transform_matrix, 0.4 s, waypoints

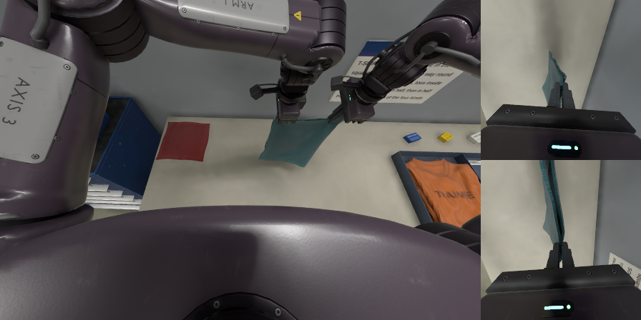R 472 -303 378, 20 9 -98, 98 -1 20, 5. L 472 -129 378, 20 -2 -98, 98 1 20, 4. Base. Head 0 63. Camera 119 -3 783, 45 0 -89, 0 -100 0
right matrix: -0.005 0.980 0.199 0.472 0.996 -0.012 0.085 -0.303 0.086 0.199 -0.976 0.378; gripper: 0.005
left matrix: -0.001 0.980 0.200 0.472 1.000 0.005 -0.023 -0.129 -0.023 0.200 -0.979 0.378; gripper: 0.004
base: 0.000 0.000 0.000
head: -0.001 1.100

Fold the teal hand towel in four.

right matrix: -0.005 0.980 0.200 0.473 0.996 -0.012 0.085 -0.303 0.085 0.200 -0.976 0.378; gripper: 0.004
left matrix: 0.000 0.980 0.201 0.472 1.000 0.005 -0.022 -0.129 -0.023 0.201 -0.979 0.377; gripper: 0.000
base: -0.002 -0.051 -0.001
head: 0.001 1.099
